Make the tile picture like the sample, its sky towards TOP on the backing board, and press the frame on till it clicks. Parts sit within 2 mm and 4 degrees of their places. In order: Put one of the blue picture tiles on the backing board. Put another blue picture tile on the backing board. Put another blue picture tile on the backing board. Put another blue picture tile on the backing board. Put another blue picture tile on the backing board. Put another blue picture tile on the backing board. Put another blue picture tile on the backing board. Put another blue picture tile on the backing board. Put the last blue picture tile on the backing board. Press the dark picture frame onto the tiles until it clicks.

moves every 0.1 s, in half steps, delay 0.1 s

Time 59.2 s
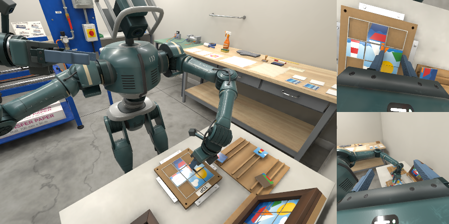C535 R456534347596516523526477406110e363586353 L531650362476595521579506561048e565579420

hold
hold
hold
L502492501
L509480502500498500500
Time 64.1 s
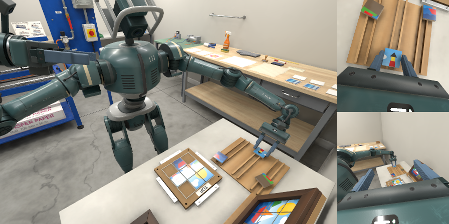C535 R456534347596516523526477406110e363586353 L608649378453581465439499579047e580587447

L473474486500490500500
L450470475500480500500e522466562
L431472467500470500500
L419476460500462500500
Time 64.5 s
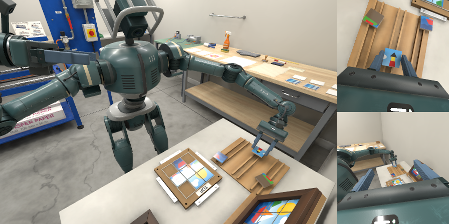C535 R456534347596516523526477406110e363586353 L602644375456581461433499574047e583582455

L408482454499454502500
L403486452499450502500
L408488454499454502500e503460500
L420492459499458502500e496448479
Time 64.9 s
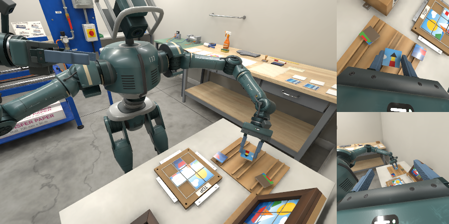C535 R456534347596516523526477406110e363586353 L583640365471581449413500548047e586576465

L428496465499460502500e493450464
L434498467499464502500e490462456
L437498470500466500500e490486456
L439500471500466500500e491514460
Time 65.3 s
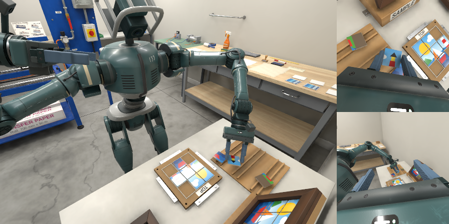C535 R456534347596516523526477406110e363586353 L567639357487580442402500521047e584566457

L435500466499460502500e487524449
L426500461499456502500
L417502456498452499500
L410504453498448499500
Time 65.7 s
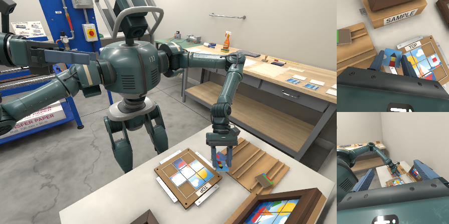C535 R456534347596516523526477406110e363586353 L552639350504580440400499493047e581569445

L407508453497448500500e428522382
L411514454498448499500
L419518460498454499500
L430522469500466500500
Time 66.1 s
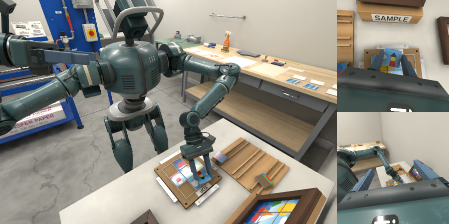C535 R456534347596517523526477406110e363586353 L532641339527579446411500455047e566575421

L451524478500478500500
L474522487
L489516494
L497506500499500502500
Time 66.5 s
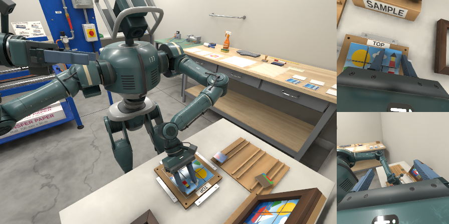C535 R456534347596516523526477406110e363586353 L521646334537579452420500440047e553581410

hold
L500500500500500500500
hold
hold
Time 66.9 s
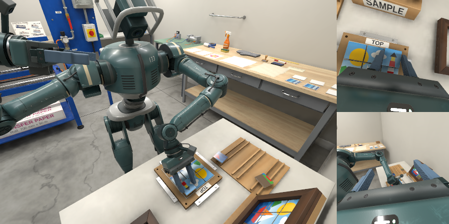C535 R456534347596516523526477406110e363586353 L520647334537579451420500440047e553581409

hold
hold
L500504500505500497500
L498508499511500493500
L498512499
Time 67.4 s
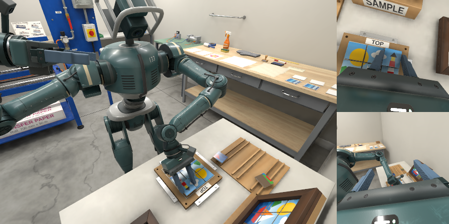C535 R456534347596516523526477406110e363586353 L520648334538580454420503440047e552581409

L500512500503500497507
L500506500
L498502499500500500500
hold
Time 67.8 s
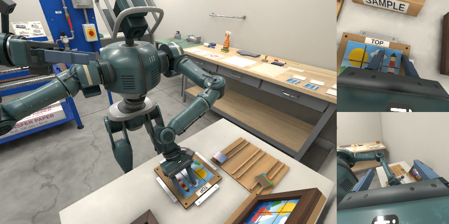C535 R456534347596516523526477406110e363586353 L520650334540580456421506440055e550582408

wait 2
L503490500
L510480500
L532468502498502499500
L553464507498504499500
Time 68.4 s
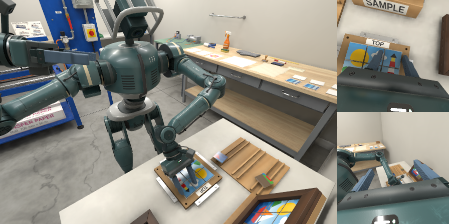C535 R456534347596516523526477406110e363586353 L521648334540580455420506440054e551581408

L579464510497508500500e558464542
L598468510496510502500
L609474511494510501500
L611482512496512499500
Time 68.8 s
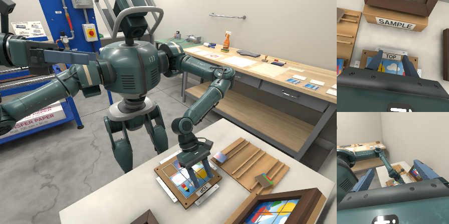C535 R456534347596516523526477406110e363586353 L537640335537579452417505444054e563574417

L611490512496512499500
L612494511494512501500
L614498512494512501500e541496567
L612502514494512501500e533496560
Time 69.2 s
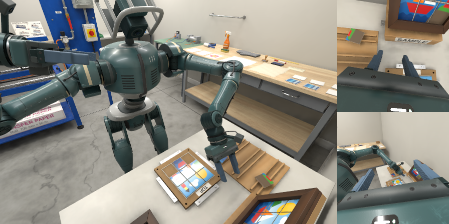C535 R456534347596516523526477406110e363586353 L562637338533577445412503452054e575573433

L609506511494512501500e525500551
L606512512494512501500e519506544
L591518509496510499500e512510530
L571524508496506499500e506512515
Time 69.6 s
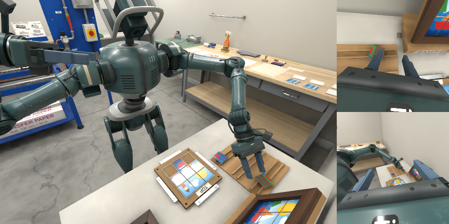C535 R456534347596516523526477406110e362586353 L586638341527575439408500460054e581573445

L542524506
L519522502500502500500
L506514499
hold
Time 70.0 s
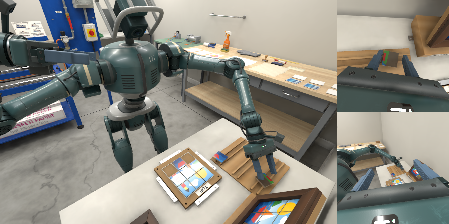C535 R456534347596516523526477406110e363586353 L597643342525574437407500463054e582575447

hold
hold
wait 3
L500508500502498501500
L500518500506496502500
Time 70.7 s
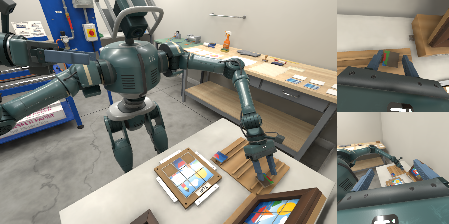C535 R456534347596516523526477406110e363586353 L597644342525574437407500463054e581576447

L500522500
L500518500
L500512500
L500508500
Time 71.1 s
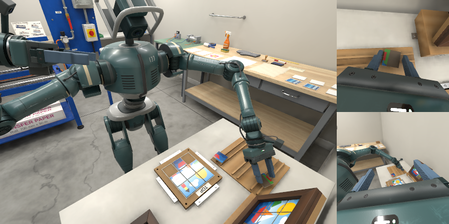C535 R456534347596516523526477406110e363586353 L597648342525576440408500462054e581577445

hold
L500502500
L500500500500500500491
hold
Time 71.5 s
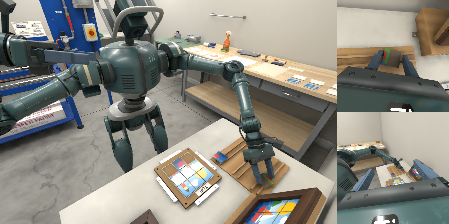C535 R456534347596516523526477406110e363586353 L597649342525576440408500462054e581578445

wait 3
L500500500500500500497
hold
hold
L497492500
L489482501500502500500
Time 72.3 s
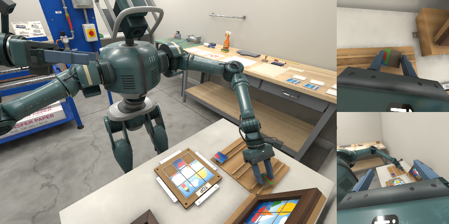C535 R456534347596516523526477406110e363586353 L597649342525576440408500462047e581578445

L469472503500508500500
L445468507500518500500
L418470509500530500500
L396476511500540500500e507480516
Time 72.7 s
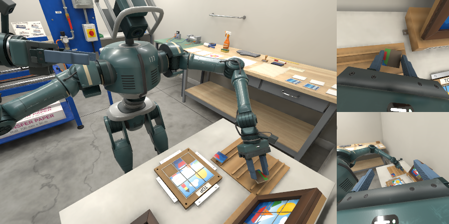C535 R456534347596516523526477406110e363586353 L588643343519576437404500471047e582575447

L385480515497546500500e503482513
L382486515499550502500e502484510
Re505504497 L379492516499552502500e498488499
L378496514499552502500
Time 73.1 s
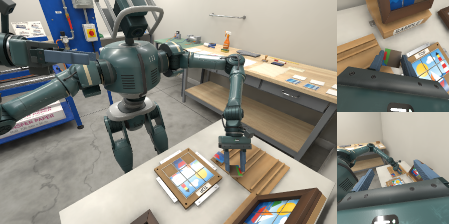C535 R456534347596516523526477406110e362586353 L563639346496575434400500506047e583571450

L379498516500552500500
L381500517500552500500
L378504517499552502500
L381508517499552502500
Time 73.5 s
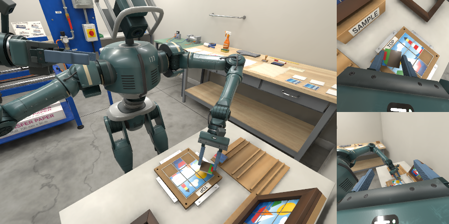C535 R456534347596516523526477406110e363586353 L536639349471575440410500544047e582571447

L384512517499550502500
L389516516499546502500
L409522514499538502500e479524460
L430526510500530500500
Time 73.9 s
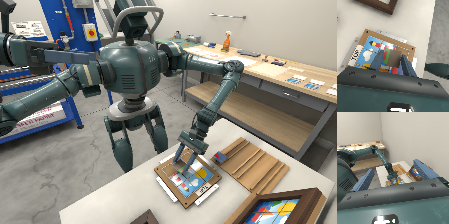C535 R456534347596516523526477406110e363586353 L511642353451574454432500573047e578575438

L458524507500516500500
L480518502
L493510502
hold
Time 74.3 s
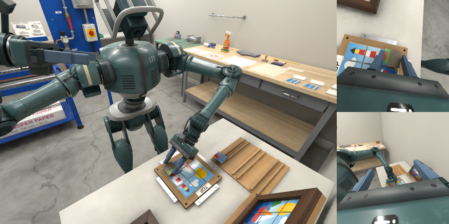C535 R456534347596516523526477406110e363586353 L502647354446574459439500580047e574579432

hold
hold
L501500498
hold
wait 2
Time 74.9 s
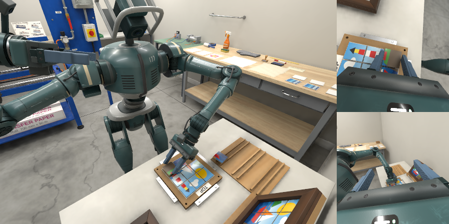C535 R456534347596516523526477406110e363586353 L503647354447574459439500579047e574579432

L500504500498500493500
L501508498494500488500
L501510498493500492500
L500512500497500497507
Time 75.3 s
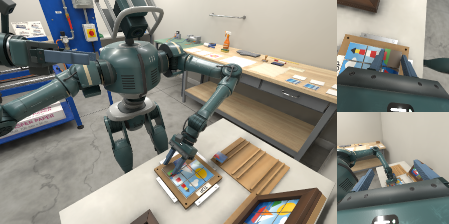C535 R456534347596516523526477406110e363586353 L503648354451576457439506579047e574577431

L500508500
hold
hold
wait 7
L502492501
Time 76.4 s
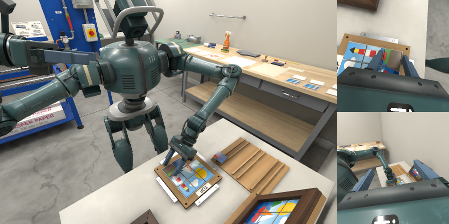C535 R456534347596516523526477406110e363586353 L503649354451575457439506579054e573578431

L507480501
L523468506
L541460513502498501500
L565462519
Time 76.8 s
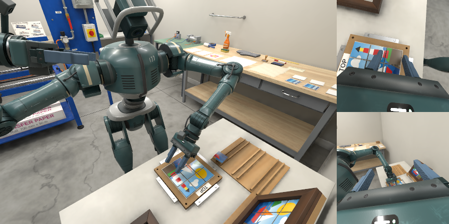C535 R456534346596516523526477406110e363586353 L506644355451575456439506579054e575576433

L585466525503496500500
L597474530504496501500
L600482529504496501500e525500571
L603494529504496501500e520500568
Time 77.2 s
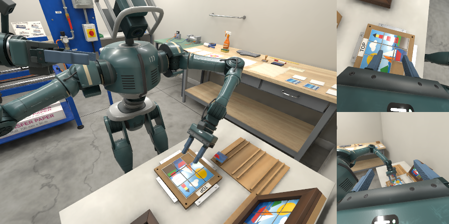C535 R456534347596516523526477406110e363586353 L525637361452576457437504577054e582574448

L604498530503494503500
L603506529503494503500
L597514527504494501500
L579524523
